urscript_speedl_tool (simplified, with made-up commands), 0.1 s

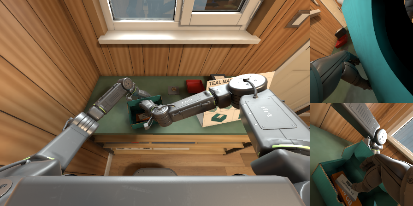R -61 529 327, -18 95 25, -57 -30 76, 46, tips 12 10 104, 18 69 105, 3 68 105, -10 69 103, -24 72 91. L -70 599 431, 1 99 -10, -97 -2 -26, 67, tips 14 -3 106, 16 -82 106, 4 -82 105, -10 -85 102, -24 -85 87. Base. Head 0 54. Camera 656, 0 81 59, 100 0 0

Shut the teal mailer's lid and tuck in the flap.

right: speedl(in_tool([0.004, -0.026, 0.030, 0.00, 0.00, 0.00]), a=5)
right: rq_move(108)
right: set_thumb([0.000, 0.000, 0.000])
right: set_index([0.000, 0.000, 0.000])
right: set_middle([0.000, 0.000, 0.000])
right: set_ring([0.000, 0.000, 0.000])
right: set_little([0.011, -0.006, 0.009])
left: speedl(in_tool([0.000, 0.000, 0.000, 0.00, 0.00, 0.00]), a=5)
left: rq_move(64)
left: set_thumb([-0.004, 0.015, -0.006])
left: set_index([0.000, 0.000, 0.000])
left: set_middle([0.000, 0.000, 0.000])
left: set_ring([0.000, 0.000, 0.000])
left: set_little([0.000, 0.000, 0.000])
set_base([0.000, 0.000, 0.00])
set_head([0.00, 0.00])
